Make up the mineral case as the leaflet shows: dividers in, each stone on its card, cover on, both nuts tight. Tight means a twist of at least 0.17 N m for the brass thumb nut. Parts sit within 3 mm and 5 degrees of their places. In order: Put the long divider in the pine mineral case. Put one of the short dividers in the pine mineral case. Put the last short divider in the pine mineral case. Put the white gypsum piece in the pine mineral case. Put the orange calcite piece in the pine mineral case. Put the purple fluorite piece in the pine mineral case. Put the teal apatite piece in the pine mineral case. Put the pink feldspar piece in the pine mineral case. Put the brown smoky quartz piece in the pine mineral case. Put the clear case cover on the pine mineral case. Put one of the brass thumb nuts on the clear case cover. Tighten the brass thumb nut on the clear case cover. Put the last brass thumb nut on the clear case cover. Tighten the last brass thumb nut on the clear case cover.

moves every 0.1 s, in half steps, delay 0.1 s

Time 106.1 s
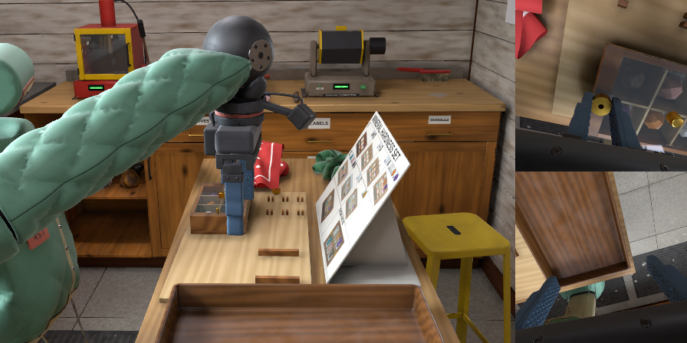C520 R493581430500600500490500400110e401572358 L476639619500600500479500402022e410597726

L497498500499606499500
L497498500500606500500
L497498500500606500500e507498498
L497498500500606500500
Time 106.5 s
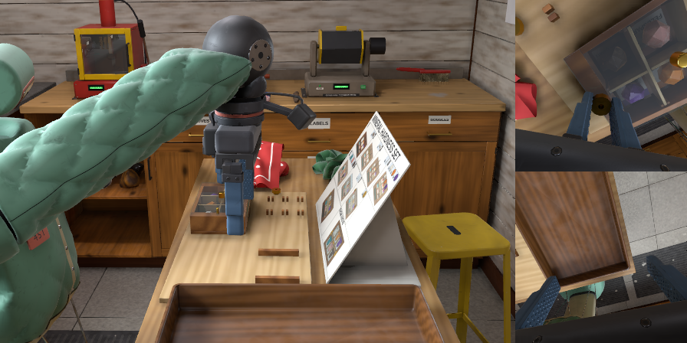C520 R493581430500600500490500400110e401572358 L476639619500600500415500447022e410598726

L497498500500608500500
L497498500500606500500e507498498
L497498500500608500500
L497498500500606500500
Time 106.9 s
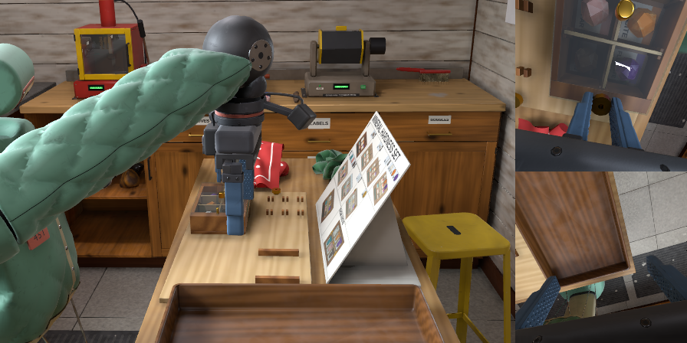C520 R493581430500600500490500400110e401572357 L476639619500600500403500525022e410599726

L497498500500608500500e507498498
L497498500500606500500
L497498500500608500500
L497498500500608500500e507498498
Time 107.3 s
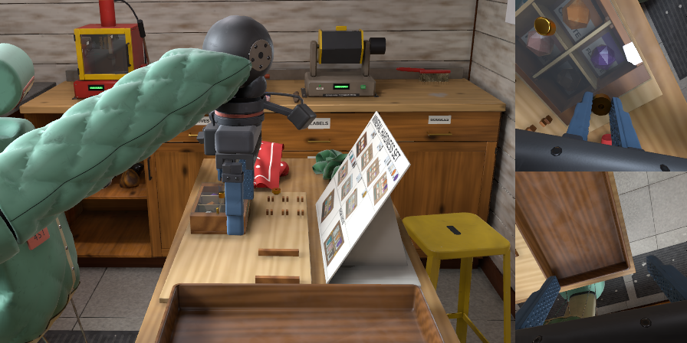C520 R493581430500600500490500400110e401572357 L476639619500600500451500587022e410599726

L497498500500608500500
L497498500500608500500
L497498500500606500500e507498498
L497498500500604500500
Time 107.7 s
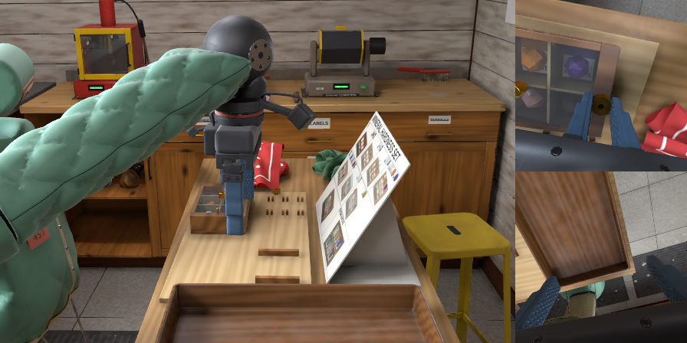C520 R493581430500600500490500400110e401572357 L476639619500600500529500596022e410600726

L497498500500576500500
L497498500500532500500
hold
hold
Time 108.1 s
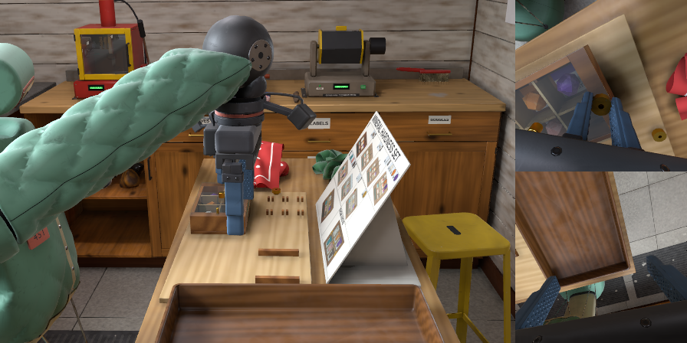C520 R493581430500600500490500400110e401571357 L476639619500600500568500574022e411600726

L497498500500500500510
L497498500500500500509
hold
hold
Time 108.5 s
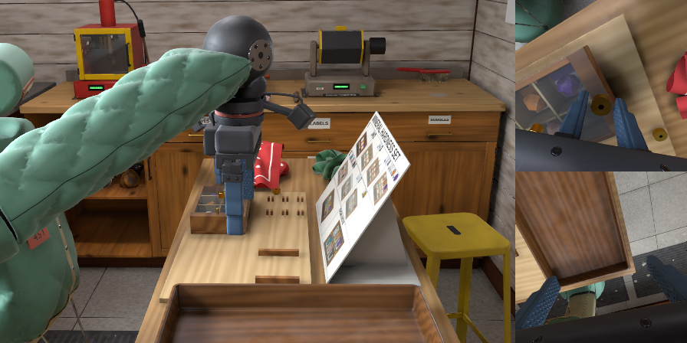C520 R493581430500600500490500400110e401571357 L475639619500600500568500574031e410600726

L499496499500498500500
L499496499500468500500
L500498500500424500500e504492498
L499498501500402500500
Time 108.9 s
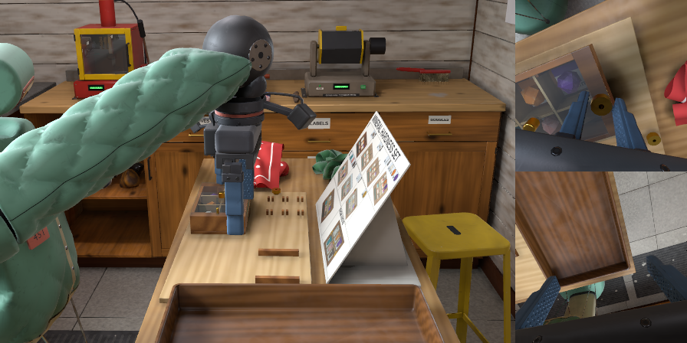C520 R493581430500600500490500400110e401572358 L476639619500600500545500589031e410600726

L497496500500396500500
L497498497500394500500e507494498
L499498499500394500500
L497496500500394500500
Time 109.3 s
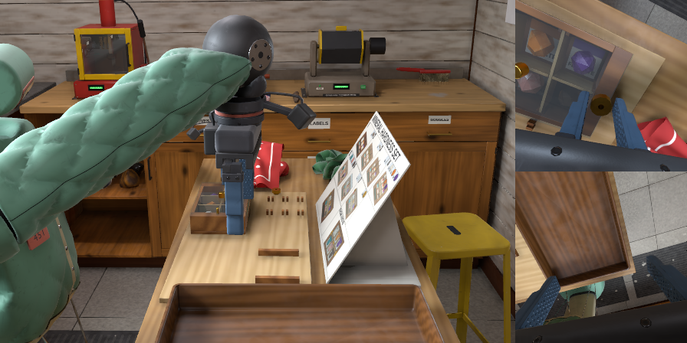C520 R493581430500600500490500400110e401572358 L476639619500600500467500594031e410599726

L497498500500394500500e504488496
L499498499500394500500
L499496499501394499500
L497496500500394500500
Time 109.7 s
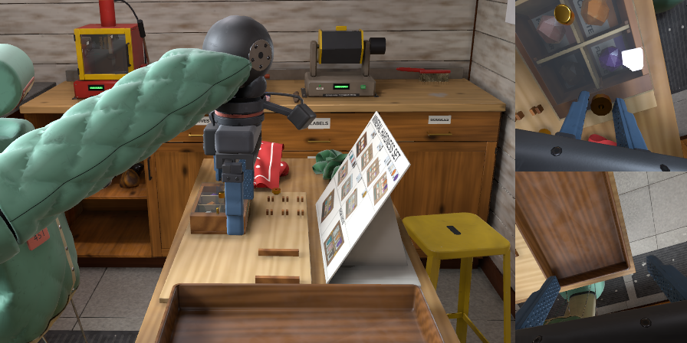C520 R493581430500600500490500400110e401572358 L476639619500600500409500541031e410598726

L497496500500396500500e505490497
L497498500500394500500
L499496499500394500500
L499498499500392500500
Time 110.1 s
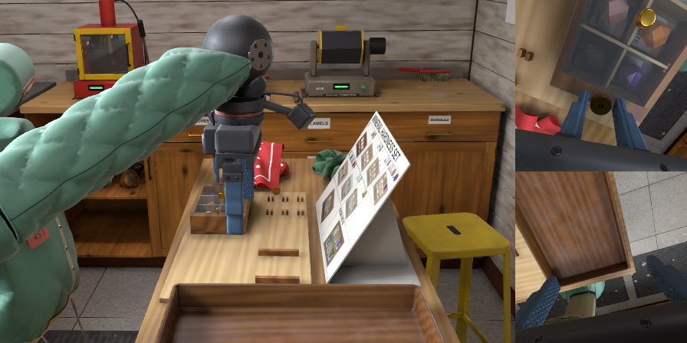C520 R493581430500600500490500400110e401572357 L475639619500600500407500464031e410598726

L499498499500394500500e505488497
L497498500500394500500
L497496500500392500500
L497498500500394500500
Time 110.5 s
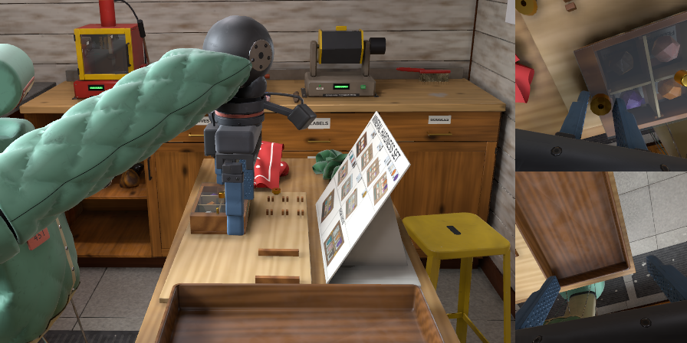C520 R493581430500600500490500400110e401572358 L475639619500600500462500407031e410597726

L497498500500394500500e505490497
L499496499499394499500
L499496499499396499500
L497498500500394500500e505492497
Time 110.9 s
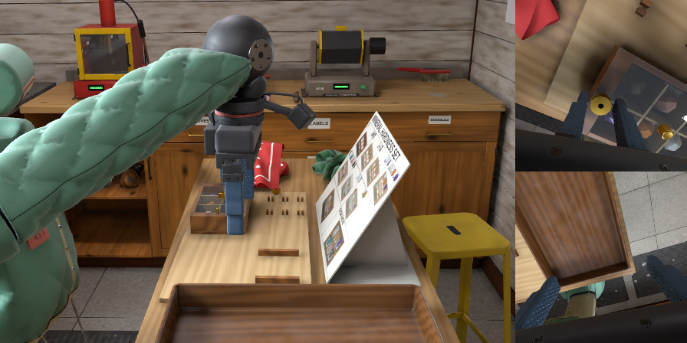C520 R493581430500600500490500400110e401572358 L476639619500600500540500408031e409597726

L499498501500392500500
L497496500500392500500
L497498500500394500500e505490497
L499498499500394500500
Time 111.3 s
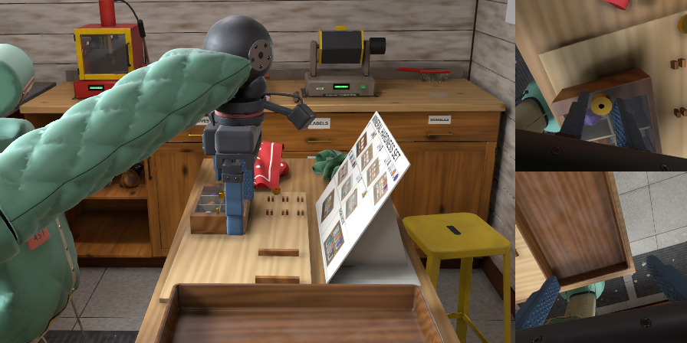C520 R493581430500600500490500400110e401572358 L475639619500600500594500465031e409596725

L499496499499412499486
L497498500500456500500
L497498500500488500500
hold
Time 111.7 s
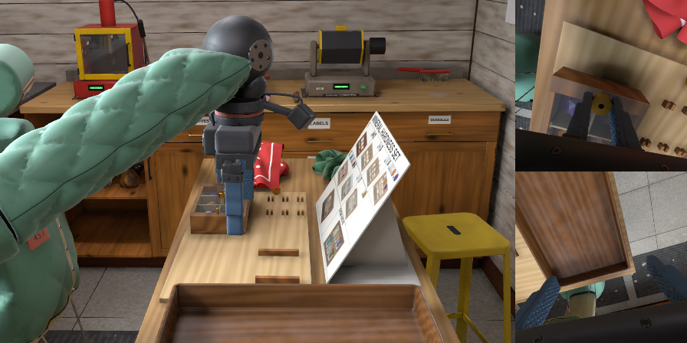C520 R493581430500600500490500400110e401572358 L476639619500600500600500505022e409596725

L497498500500522500500
L497498500500564500493e505492497
L497498500500594500504
L497498500500604500500
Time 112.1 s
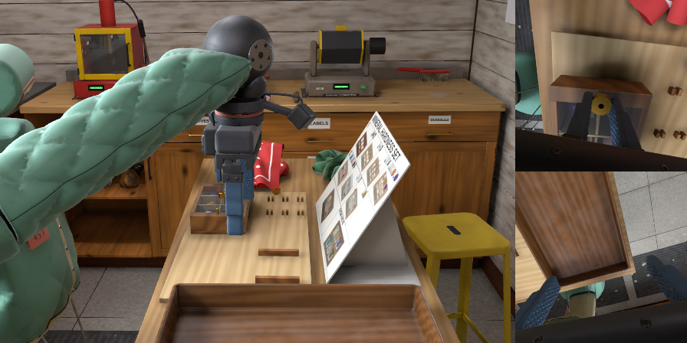C520 R493581430500600500490500400110e401572358 L475639619500600500594500465022e409595725

L497498500500606500500
L497498500500606500500e508498497
L499498499500608500500
L499498499500606500500
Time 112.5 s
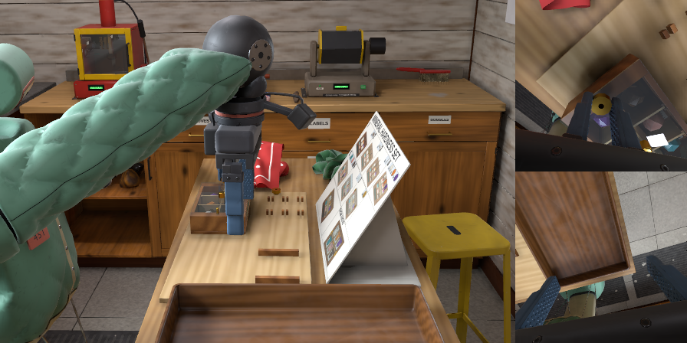C520 R493581430500600500490500400110e401572358 L475639619500600500539500408022e409597726

L499498499500606500500e507496498
L499498499500606500500
L499498499500608500500
L499498499500606500500
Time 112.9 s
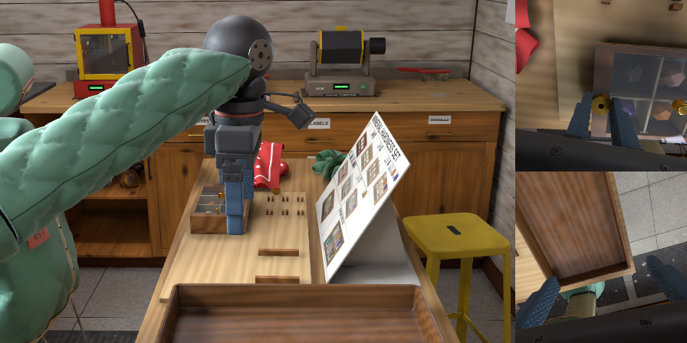C520 R493581430500600500490500400110e401572358 L475639619500600500460500408022e410597726

L499498499500604500500e507496498
L499498499500606500500
L499498499500606500500
L499498499500606500500e507498498
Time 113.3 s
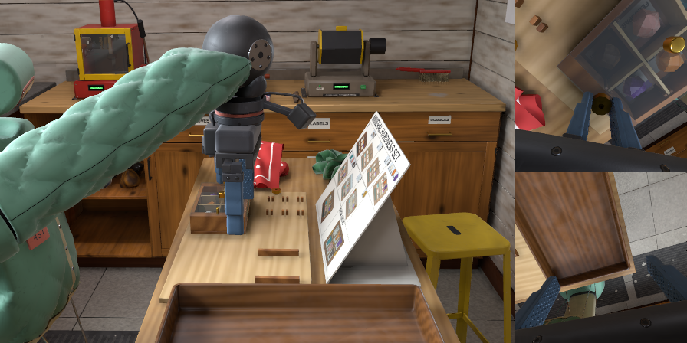C520 R493581430500600500490500400110e401572358 L476639619500600500406500465022e410598726

L499498499500606500500
L499498499500606500500
L499498499500606500500e507496498
L499498499500606500500
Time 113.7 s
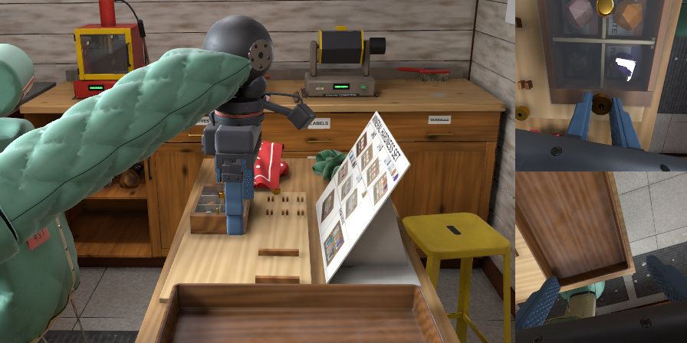C520 R493581430500600500490500400110e401572358 L476639619500600500410500544022e410598726

L499498499500604500500
L499498499500606500500
L499498499500608500500e507496498
L497498500500608500500
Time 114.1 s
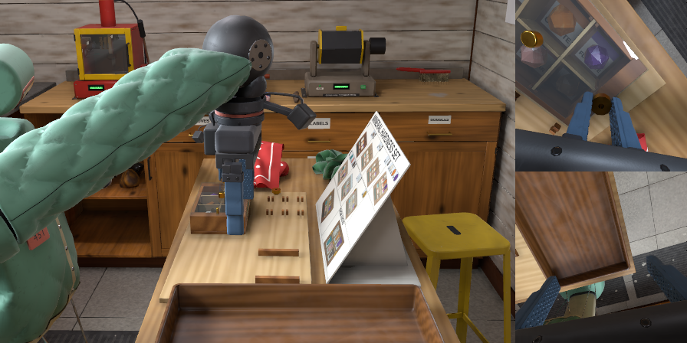C520 R493581430500600500490500400110e401572358 L476639619500600500468500595022e410599726

L497498500500608500500
L497498500500606500500e507500498
L497498500500604500500
L497498500500594500500
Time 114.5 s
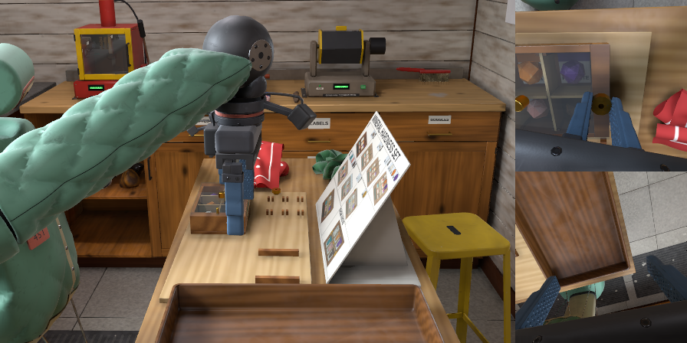C520 R493581430500600500490500400110e401571357 L476639619500600500547500588022e411600726

L497498500500556500500
L497498500500518500500
hold
hold
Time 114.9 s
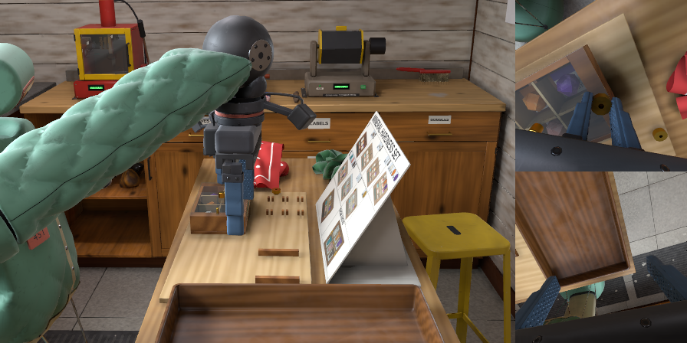C520 R493581430500600500490500400110e401571357 L476639619500600500568500574022e411600726

L497498500500500500510
L497498500500500500509
hold
hold
L499496499500490500500
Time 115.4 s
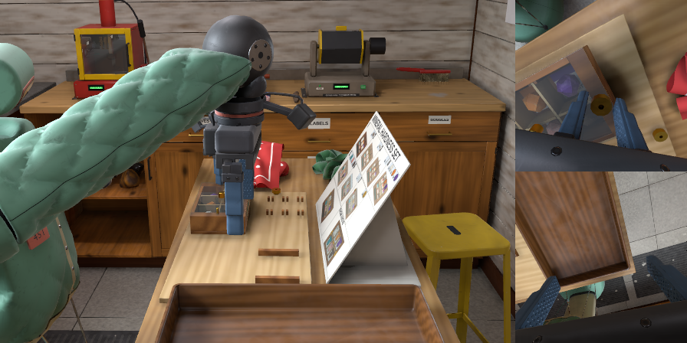C520 R493581430500600500490500400110e401571357 L475640619500600500568500574031e411600726

L499496499500450500500e505488497
L497496500500412500500
L497498500500398500500
L497500500500394500500
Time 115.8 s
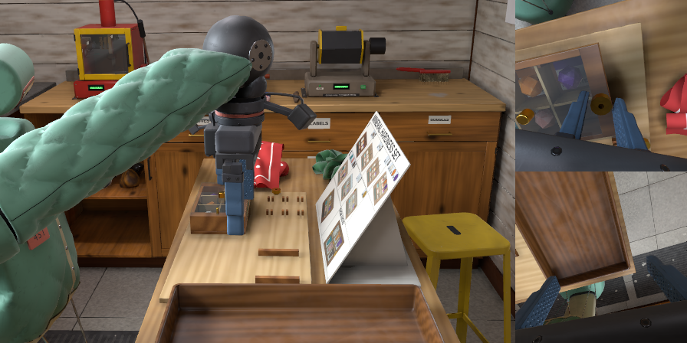C520 R493581430500600500490500400110e401572358 L475639619500600500529500596031e410600726

L499498499500394500500e505488497
L499496499500392500500
L499496499500392500500
L497498500500394500500
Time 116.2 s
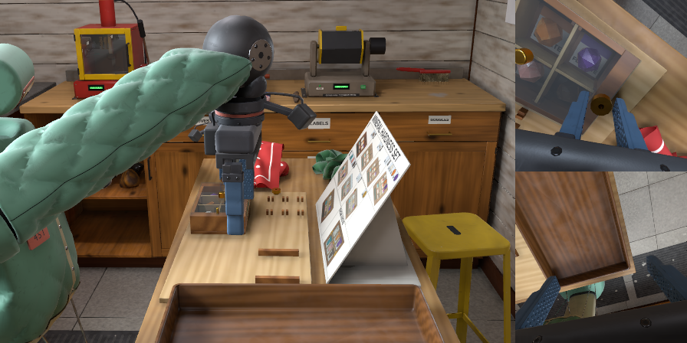C520 R493581430500600500490500400110e401572358 L476639619500600500451500587031e410599726

L497498500500394500500e505492497
L497496500500394500500
L499496499500392500500
L499498499500394500500e507490495
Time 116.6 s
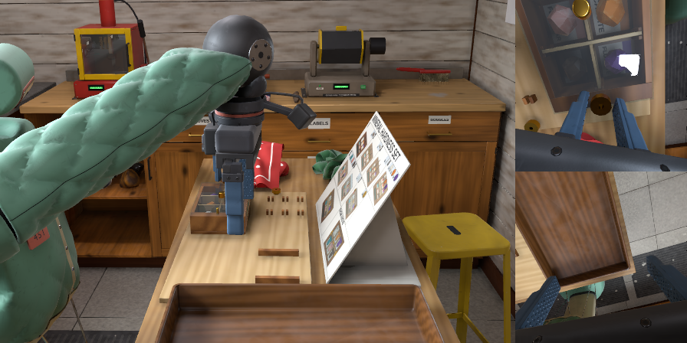C520 R493581430500600500490500400110e401572358 L475639619500600500403500525031e410599726

L499498499500394500500
L497496500500394500500
L497498500500394500500
L497498500500394500500e505490497
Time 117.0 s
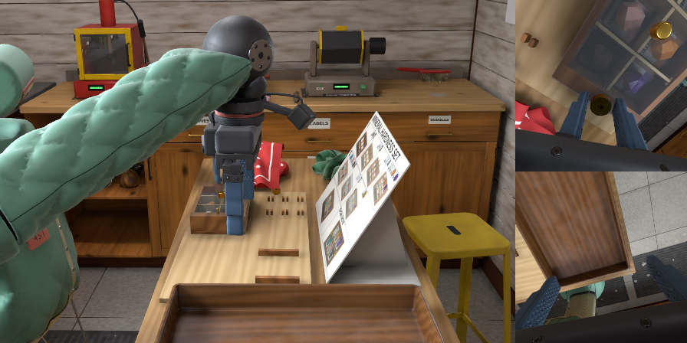C520 R493581430500600500490500400110e401572358 L475639619500600500415500447031e410598726

L497498500500394500500
L497496500500392500500
L497498500500392500500e504490498
L500496500500396500500
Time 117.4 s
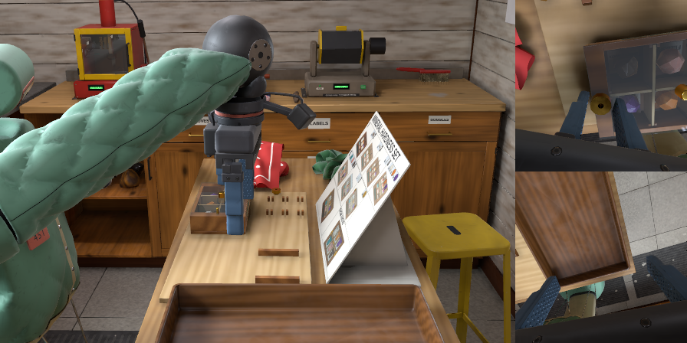C520 R493581430500600500490500400110e401572358 L475640619500600500479500402031e409597726

L499496499500394500500
L497498500500394500500
L497498500499394499500e501494499
L499498499499392499500
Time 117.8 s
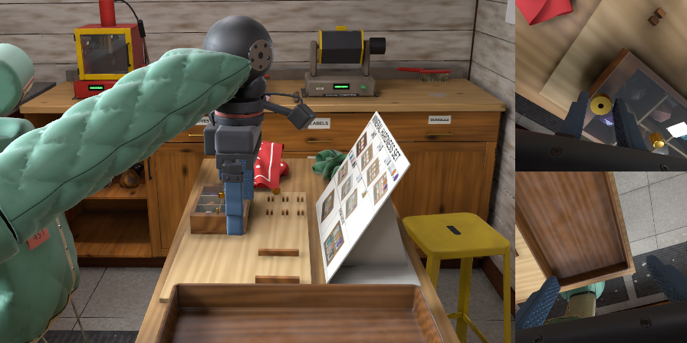C520 R493581430500600500490500400110e401572358 L475639619500600500556500417031e409596726

L499496499500394500500
L497498500500396500500e507490495
L497498500500398500485
L497496500500430500500
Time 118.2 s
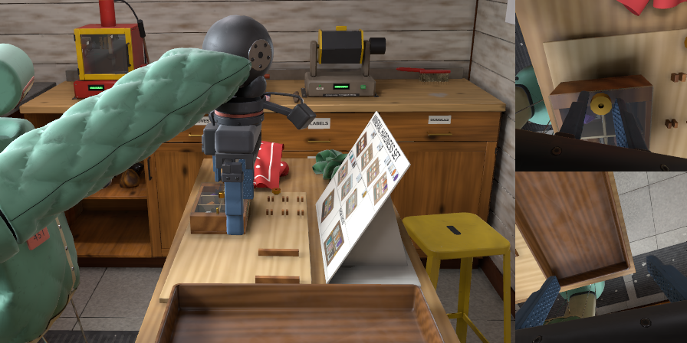C520 R493581430500600500490500400110e401572358 L475639619500600500598500482031e409595726

L499498499500470500500
hold
L499498499500504500500
L497498500500538500493
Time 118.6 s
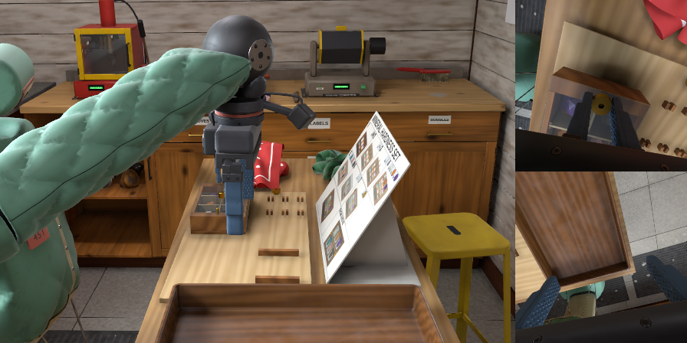C520 R493581430500600500490500400110e401572358 L475639619500600500600500505022e409595725

L497498500500578500504
L497498500500600500500e505494497
L499498499500606500500
L499498499500608500500
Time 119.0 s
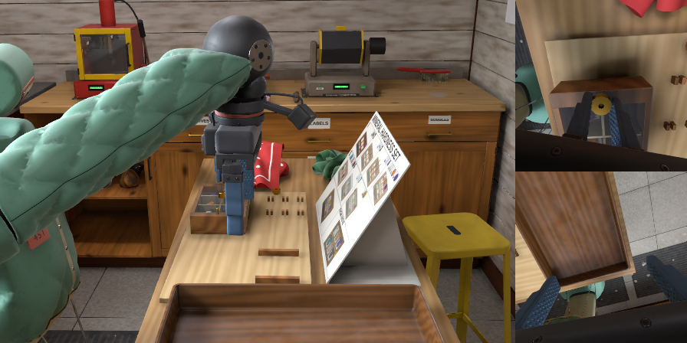C520 R493581430500600500490500400110e401572358 L475639619500600500585500448022e409596725

L499498499500606500500
L499498499500606500500e507498498
L499498499500608500500
L499498499500606500500
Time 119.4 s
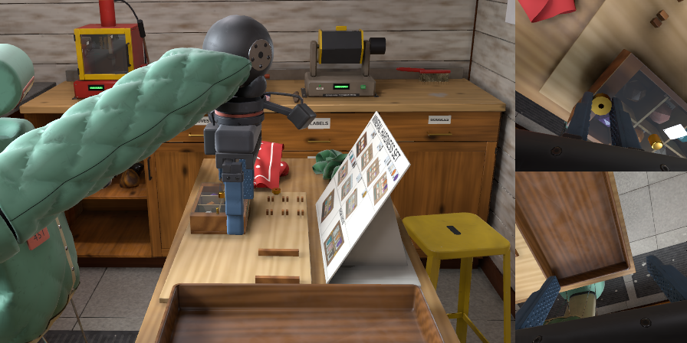C520 R493581430500600500490500400110e401572358 L475639619500600500522500402022e410597726

L499498499500606500500e507498498
L499498499500608500500
L499498499500606500500
L499498499500606500500e508496497
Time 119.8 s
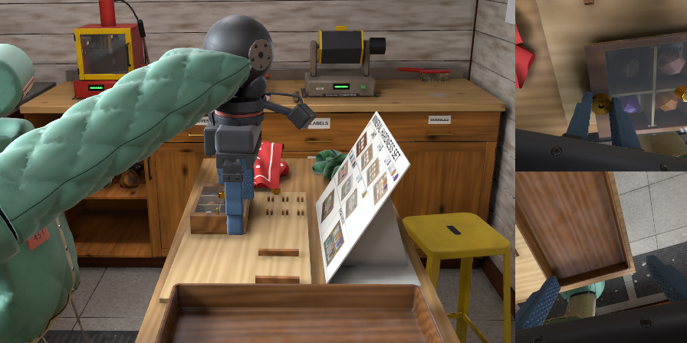C520 R493581430500600500490500400110e401572358 L475639619500600500437500423022e410598726

L499498499500606500500
L499498499500608500500
L499498499500606500500e508498497
L499498499500606500500
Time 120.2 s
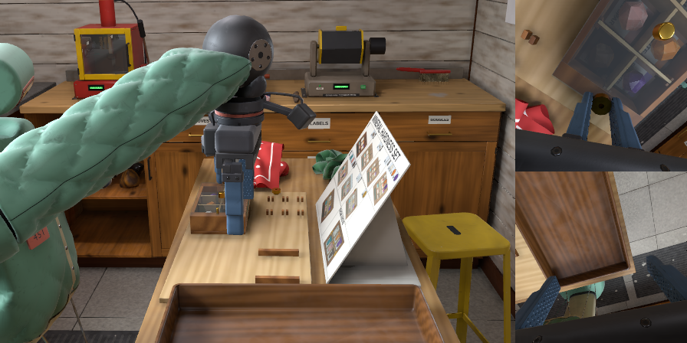C520 R493581430500600500490500400110e401572358 L475639619500600500402500482022e410598726

L499498499500608500500
L499498499500606500500e508496497
L499498499500606500500
L499498499500606500500
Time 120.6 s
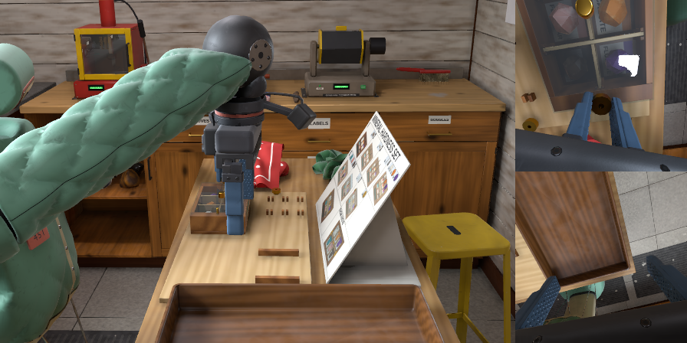C520 R493581430500600500490500400110e401572358 L476640619500600500419500558022e410599726

L499498499500608500500
L499498499500608500500e507496498
L499498499500604500500
L497498500500608500500
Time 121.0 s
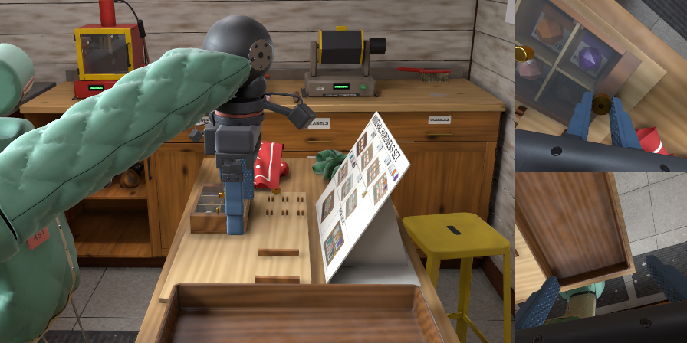C520 R493581430500600500490500400110e401572358 L476640619500600500487500599022e410599726

L497498500500606500500e507500498
L497498500500608500500
L497498500500584500500
L497498500500538500500
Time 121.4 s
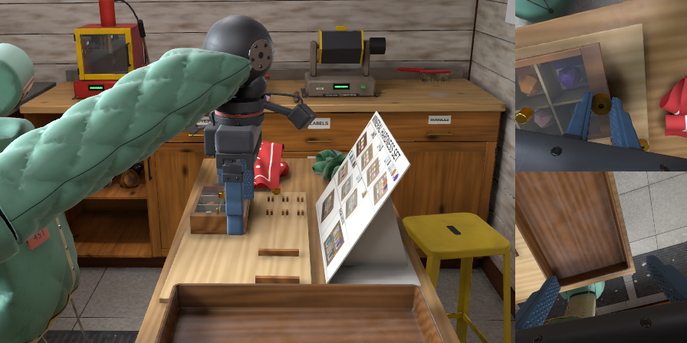C520 R493581430500600500490500400110e401572357 L476640619500600500560500580022e411600726

hold
hold
L497498500500500500510
L497498500500500500509
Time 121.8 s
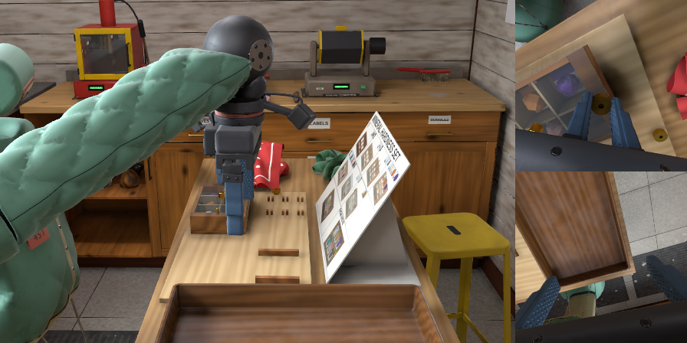C520 R493581430500600500490500400110e401572357 L476640619500600500567500574022e411600726

hold
hold
L499496499500492500500
L499496499500456500500e505490497
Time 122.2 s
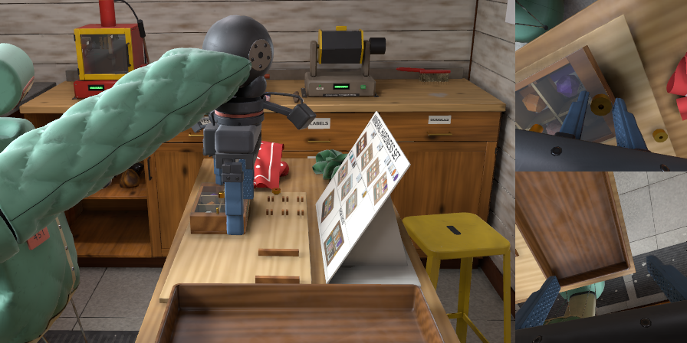C520 R493581430500600500490500400110e401572358 L475640619500600500567500574031e411600726

L499498499500416500500
L499496499500398500500
L497498500500394500500e505492497
L497498500500394500500
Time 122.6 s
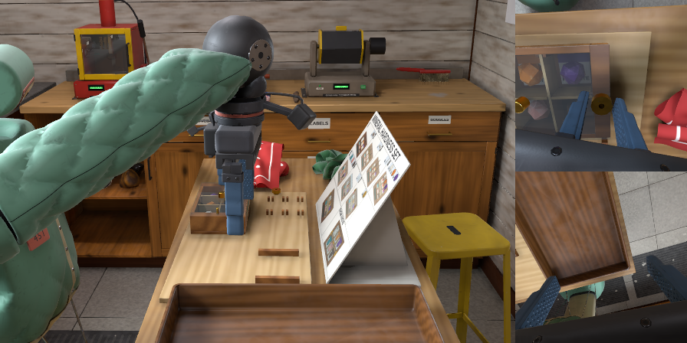C520 R493581430500600500490500400110e401572358 L476640619500600500511500599031e410599726

L497496500501394499500
L499498499500394500500
L499498499500394500500e507494498
L499498501500392500500
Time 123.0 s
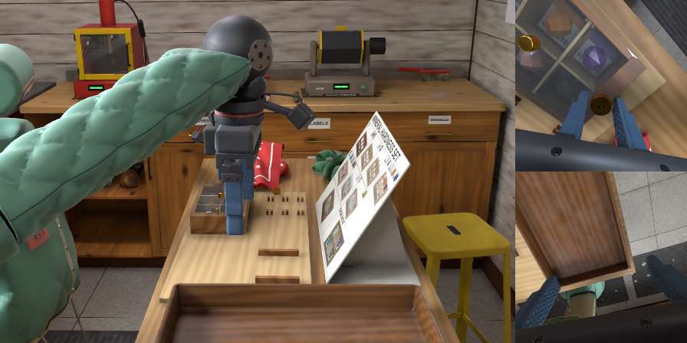C520 R493581430500600500490500400110e401572358 L475640619500600500437500577031e410599726

L497496500500392500500e505492497
L497498500500392500500
L499496499500392500500e507490495
L499498499500394500500
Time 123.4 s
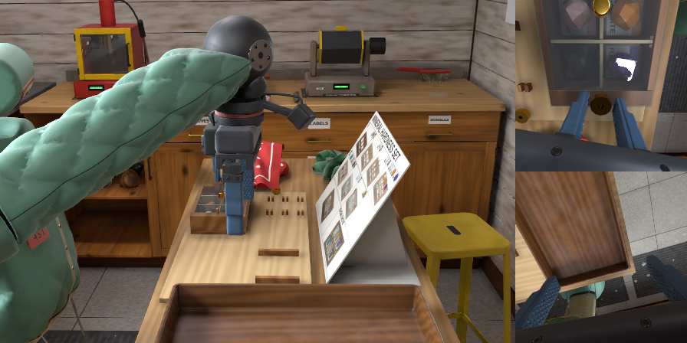C520 R493581430500600500490500400110e401572357 L475640619500600500400500507031e410598726

L499496499500394500500
L497498500500394500500e505492497
L497498500500396500500
L497496500500392500500
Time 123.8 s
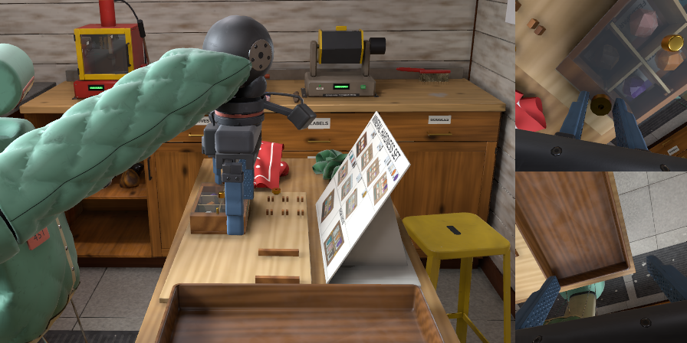C520 R493581430500600500490500400110e401572358 L475640619500600500426500433031e410598726

L497496500500394500500e507490495
L499498499500394500500
L499498499500396500500
L497498500500394500500e505492497
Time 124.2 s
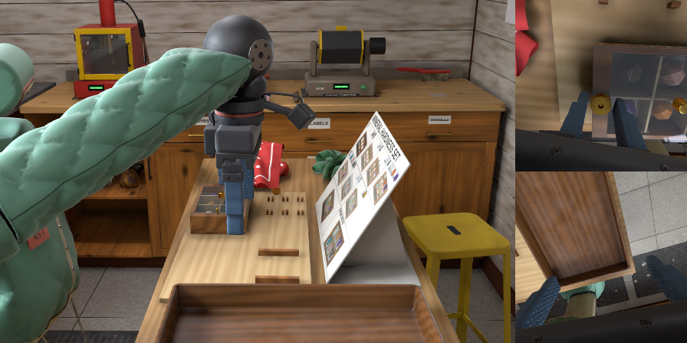C520 R493581430500600500490500400110e401572358 L475640619500600500497500400031e410597726

L499496501500394500500
L497496500500394500500
L497498500500396500500e505492497
L499498499499392499500
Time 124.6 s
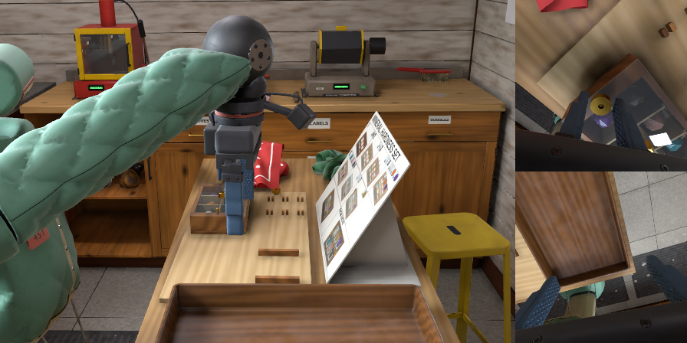C520 R493581430500600500490500400110e401572358 L475640619500600500570500429031e409596725

L499498499499394499500
L497498500500396500485e505492497
L497498500500428500500
L499496499500470500500
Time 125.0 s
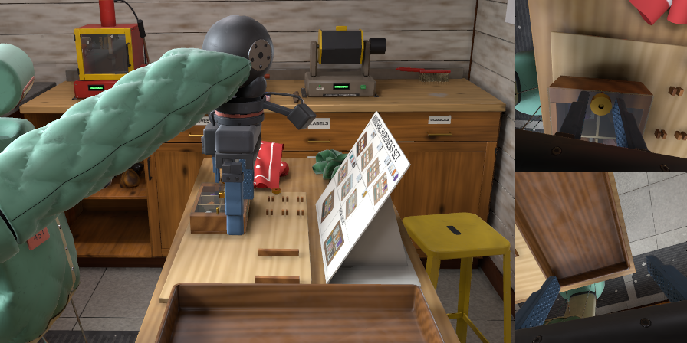C520 R493581430500600500490500400110e401572358 L475640619500600500600500498028e409596726

hold
L499498499500502500500
L497498500500534500493
L497498500500576500504
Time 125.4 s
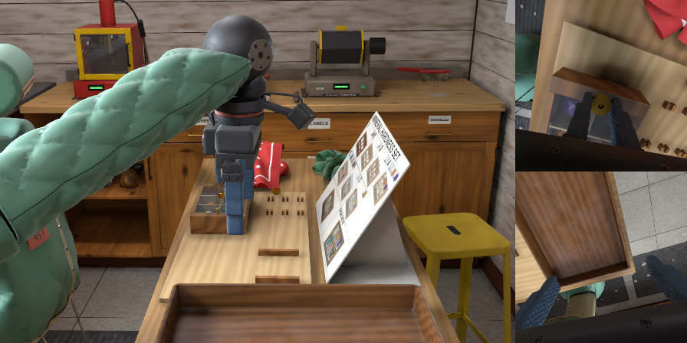C520 R493581430500600500490500400110e401572358 L475640619500600500600500501022e409596726

L497498500500600500500e507498498
L499498499500604500500
L499498499500606500500
L499498499500608500500e507498498
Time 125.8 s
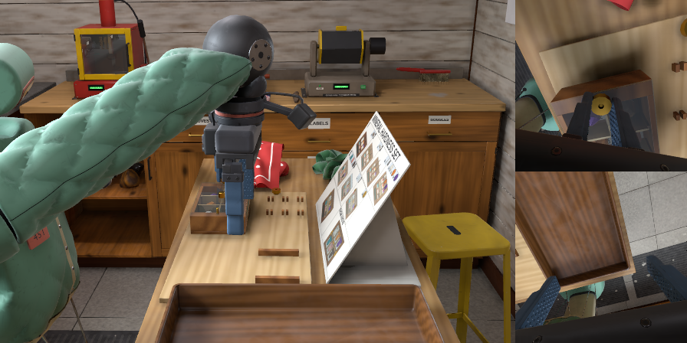C520 R493581430500600500490500400110e401571357 L475640619500600500575500433022e410597726

L499498499500606500500
L497498500500606500500
L499498499500606500500e507496498
L499498499500606500500
